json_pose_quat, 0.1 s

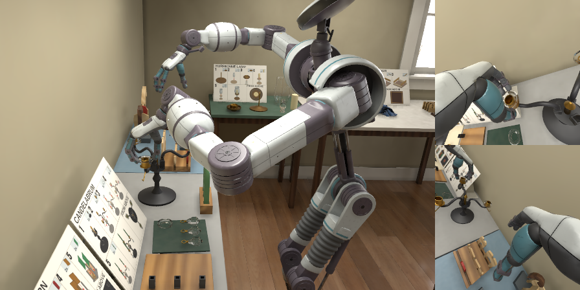R 623 -489 1171, -1 0 -100, 85 53 0, 119, tips 21 -14 152, 30 130 154, 6 130 154. L 711 26 1030, 0 -4 -100, -97 -24 1, 49, tips 21 -19 153, 34 -89 155, 9 -89 155. Base. Camera 564 1438 1653, -8 -92 -37, -100 7 4
{"right": {"position": [0.623, -0.489, 1.171], "rotation": [0.004, -0.483, -0.876, 0.000], "gripper": 0.119, "thumb": [0.021, -0.014, 0.152], "index": [0.030, 0.130, 0.154], "middle": [0.006, 0.130, 0.154]}, "left": {"position": [0.711, 0.026, 1.030], "rotation": [0.015, 0.788, -0.616, 0.012], "gripper": 0.049, "thumb": [0.021, -0.019, 0.153], "index": [0.034, -0.089, 0.155], "middle": [0.009, -0.089, 0.155]}, "base": [0.000, 0.000, 0.000]}

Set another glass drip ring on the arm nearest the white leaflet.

{"right": {"middle": [0.006, 0.130, 0.155]}, "left": {"position": [0.711, 0.026, 1.028], "rotation": [0.011, 0.788, -0.616, 0.011], "gripper": 0.035, "thumb": [0.023, -0.035, 0.151], "index": [0.033, -0.081, 0.154], "middle": [0.008, -0.082, 0.153]}}
